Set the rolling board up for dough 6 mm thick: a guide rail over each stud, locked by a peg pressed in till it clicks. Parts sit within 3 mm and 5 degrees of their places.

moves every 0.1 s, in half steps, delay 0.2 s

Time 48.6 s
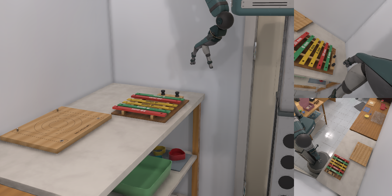C519 R560590640500600500438500578096t515488623i521606624m504606625e554460654

hold
Rm500498500
Ri498500500m500481499
Ri496500500m500456485
Ri495500500m501444462
Rm502458456
Ri498500500m502481468
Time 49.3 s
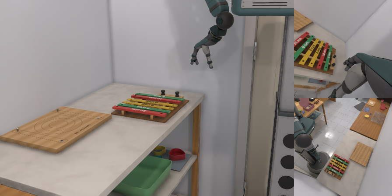C519 R560590640500600500438500578086t515488623i518605624m504574618e554460654

hold
Rm501498493
Rm500500495
B500500502
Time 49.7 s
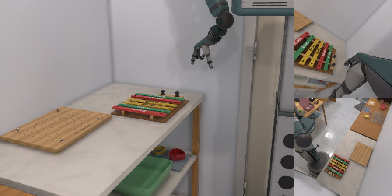C519 R560590640500600500438500578071t515488623i516605624m506544579e554460654

B500500506
B500500513
B500500520
B500500527
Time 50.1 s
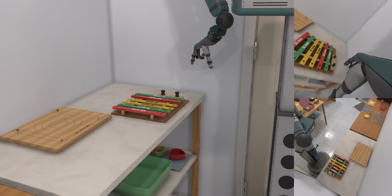C519 R559590640500600500437500578072t515488623i516605624m506544574e553460653

B500500533
B500500539
B500500544
R498500499 B500500550
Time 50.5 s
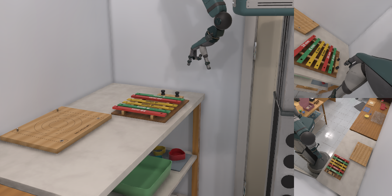C519 R555590634500600500431500572072t515488623i516605624m506544574e548460648

B500500555
B500500560
B500500565
B500500569
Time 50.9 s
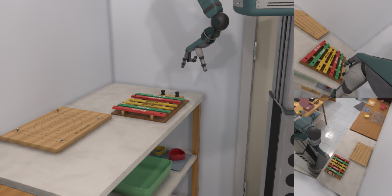C519 R548590624500600499421500561072t515488623i516605624m506544574e540460637

B500500573
B500500576
B500500579
B500500582
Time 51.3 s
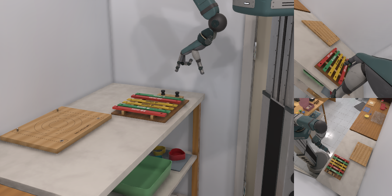C519 R541590608500600499410500543072t515488623i516605624m506544574e531460620

R501500498 B500500584
B500500586
B500500587
B500500587
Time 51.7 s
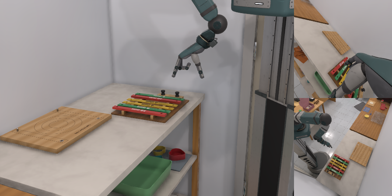C519 R538590588500600499402500520072t515488623i516605624m506544574e525460598

B500500587
B500500587
B500500586
B500500584
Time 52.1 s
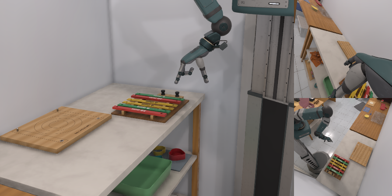C519 R540590567500600499400500494072t515488623i516605624m506544574e525460573

B500500582
B500500580
B500500577
B500500574
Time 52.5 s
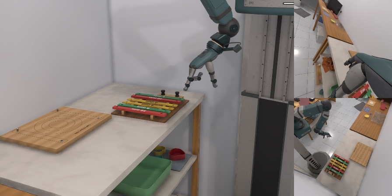C519 R548590546500600499406500467072t515488623i516605624m506544574e533460545

B500500570
B500500566
B500500561
B500500556
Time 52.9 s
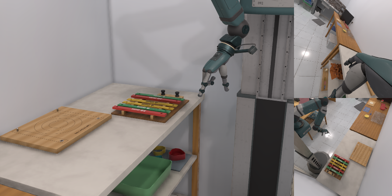C519 R557590533500600499413500450072t515488623i516605624m506544574e541460531

B500500551
B500500546
B500500540
B500500534
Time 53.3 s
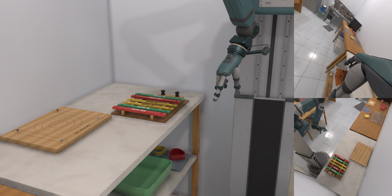C519 R566590523501600499423500437072t515488623i516605624m506544574e551460518

R499500502 B500500527
B500500521
B500500515
B500500509
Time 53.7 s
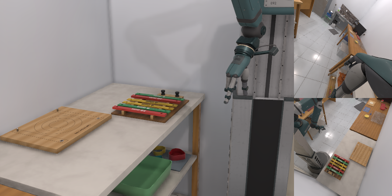C519 R572590519500600500429500430072t515488623i516605624m506544574e558460512

B502500501
R498500499 B508500493
B517500484
B528499475
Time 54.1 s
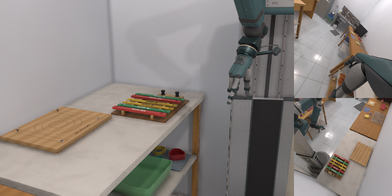C519 R573590517500600500430500428072t515488623i516605624m506544574e560460510

B537499467
B545498462
R498500499 B553498456
B559497450
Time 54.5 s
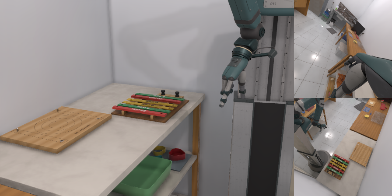C519 R563590507500600499424500435072t515488623i516605624m506544574e550460500

B564497446
B567496443
R499500502 B570496441
B570496441
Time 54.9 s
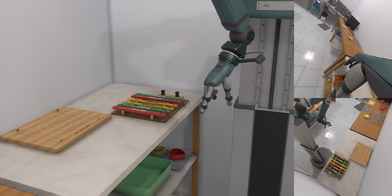C519 R545590491500600500415500448072t515488623i516605624m506544574e531460487

B570496442
B567496443
B563497447
B558497452
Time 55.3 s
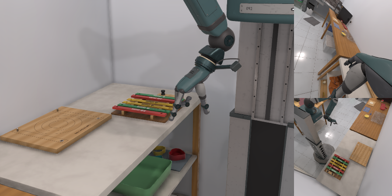C519 R525590479500600500408500462072t515488623i516605624m506544574e513460478

B552498456
B545498462
B537498469
B527499477
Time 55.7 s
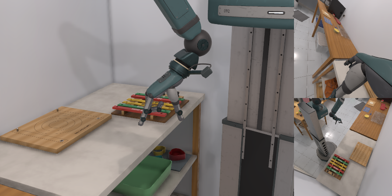C519 R503590469500600500403500477072t515488623i516605624m506544574e488460470

B517499487
R504498501 B508499494
B502499492
B499499484
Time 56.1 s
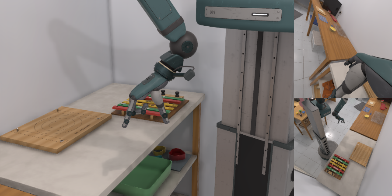C519 R496590467500600500402500481072t515488623i516605624m506544574e482460468

B499499471
B500499459
R497500500 B500499449
R499500502 B500499441
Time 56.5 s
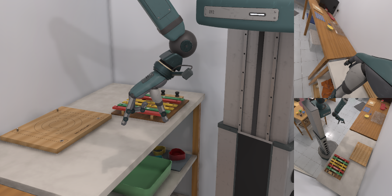C519 R495590471500600499401500486072t515488623i516605624m506544574e481460471

B500499434
B500499428
B500499424
B500499421
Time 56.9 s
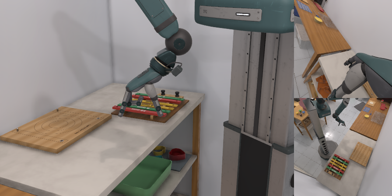C519 R492590486500600500400500505072t515488623i516605624m506544574e478460487

B499499420
B499499420
B499499423
B499499427
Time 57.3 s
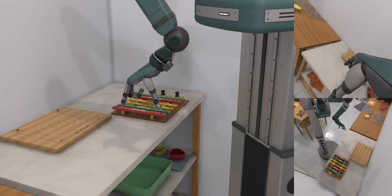C519 R492590504500600500404500528072t515488623i516605624m506544574e479460509

B499499434
B500499441
B500499450
B499499461
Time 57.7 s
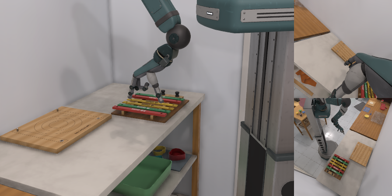C519 R496590521500600500412500547072t515488623i516605624m506544574e484460529

B499499472
R500500500 B499499482
hold
R498500499
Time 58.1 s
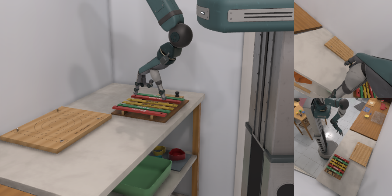C519 R499590529500600500417500556072t515488623i516605624m506544574e489460540

hold
hold
hold
R497500513500504500500t500508501i499493501 B500500500
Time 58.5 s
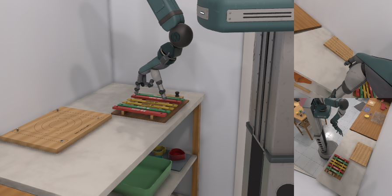C519 R499590530500600499418500557072t515488623i516605624m506544574e490460541

R496498528499510502500t500512501i499489501
R495496552498520503500t500514501i500486501
R494494576498528506500t500512500i500487500
R494492602497538508500t500513500i500487500
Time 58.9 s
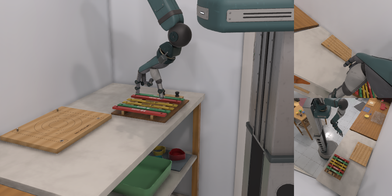C519 R498590535499600499422500563055t515499624i515594625m506544574e493458545

R499492618497542510500t500513500i500487500
R503490626496544512500t500513500i500487500
R507490627497544513500t500511500i500488500
R513490627498544516500t500509500i500495500
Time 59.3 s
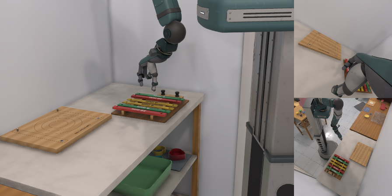C519 R497588555492600498441497580035t515512624i515580625m506544574e502453553

R514490628499544517500t500507500i500495500
R516490626498542519500t500502499i500494499
R517490625498540519500t501517496i502478495m500500497
R521490626500540520500t500505499i500495499m500500499
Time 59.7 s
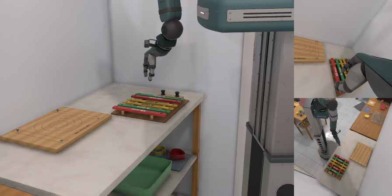C519 R497586582479598499470494595020t515523624i515571625m506544574e515449561

R521490626501538521500t501518496i502485496m500500498
R522490624500538523500t500493502i499511503m500500502
R524490622502536524500
R526490622503534522500
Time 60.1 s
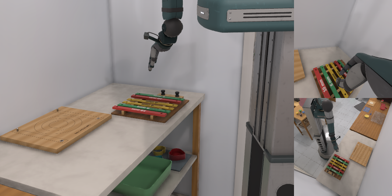C519 R500584609465594506499493600000t516535622i517556622m506544572e525450567

R526492622503532522500t499495501
R526492622503530522500
R525494621501528521500i500501500
R524498615502524517500
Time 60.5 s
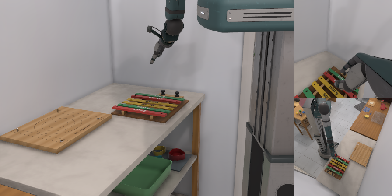C519 R504582635452586517525495597016t515525624i515568626m506544574e532455572

R526502607503520512500
R522510586502512507500
R518518565503508502500
R511524534
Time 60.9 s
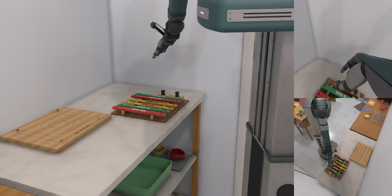C519 R508581659446580525541498591017t515524624i515569626m506544574e537464576

R507524511
R504516501
R503506500500500500500
hold
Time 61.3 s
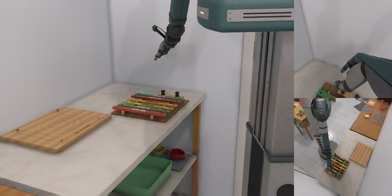C519 R510586666446580527543498590017t515524624i515569626m506544574e539473577

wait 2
R500506500e500506500
R500518500e500518500
R498532499e500532500
R500542500e500542500
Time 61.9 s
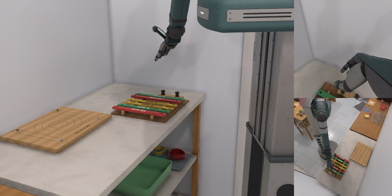C519 R510587666446580527543498590017t515524624i515569626m506544574e539474577

R500550500e500550500
R500552500e500552500
R500550500e500550500
R500544500e500546500
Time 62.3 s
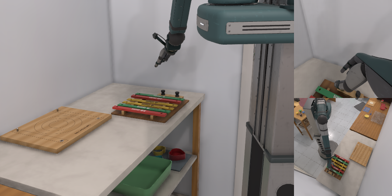C519 R510596666446580527543498590017t515524624i515569626m506544574e539483578

R500546500e500546500
R500544500e500544500
R500540500e500540500
R500536500e500536500
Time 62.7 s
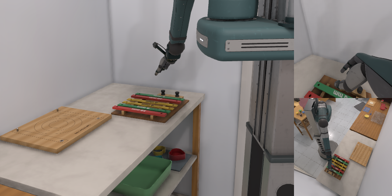C519 R510607666446580527543498590017t515524624i515569626m506544574e539495578

R501534498e500534500
R501532498e500532500
R500534500e500534500
R500534500e500534500
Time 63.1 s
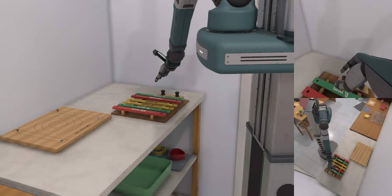C519 R510614666446580527543498590017t515524624i515569626m506544574e539501578

R500532500e500532500
R500530500e500528497
R500530500e501530498
R500524500e501526498
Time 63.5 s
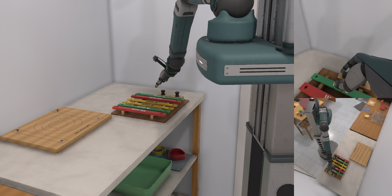C519 R510621666446580527543498590017t515524624i515569626m506544574e539508578

R500512500
hold
hold
hold
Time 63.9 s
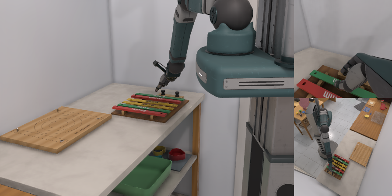C519 R510626666446580527543498590017t515524624i515569626m506544574e539513577

hold
R500502500
R506508499
R508516499
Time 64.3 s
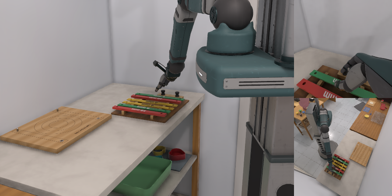C519 R510626666446580527543498590017t515524624i515569626m506544574e539513577

R508528499498500499500
R507536501
R506538499
R503532500
